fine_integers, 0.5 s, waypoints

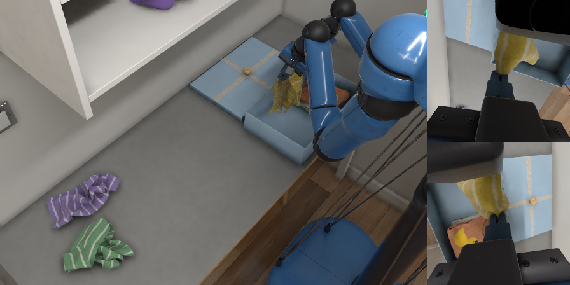R 459 -188 287, 33 20 -92, 94 0 34, 2. L 460 -78 288, 34 0 -94, -94 0 -34, 3. Base. Camera -55 912 1333, 39 -48 -79, -77 -64 1
45935,-18795,28718,20731,21464,5877,210,46007,-7768,28773,-20300,20323,-3606,279,0,0,0

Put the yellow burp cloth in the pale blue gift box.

46891,-18902,24080,20721,21477,5874,0,47054,-7865,24110,-20311,20331,-3587,434,7,-11,-2
